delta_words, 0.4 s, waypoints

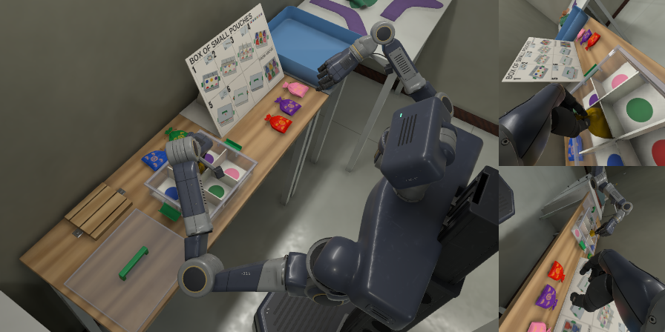R 321 890 1030, -39 87 31, -62 0 -78, 25, tips 15 19 124, 15 74 125, 6 44 74, -10 40 66, -22 39 60. L -73 987 761, -20 97 17, -46 6 -89, 0, tips 15 -36 125, 16 -53 126, 6 -43 70, -10 -41 62, -22 -39 56. Base. Camera 1086, 7 79 60, 100 -9 0

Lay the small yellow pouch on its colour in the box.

R right 0 close 1t500500500i500500500m500500500l500500500 L left 8 down 30 away 3 tipaway 0t500495498i501504499m500500500r500500500l500500500 B500500500
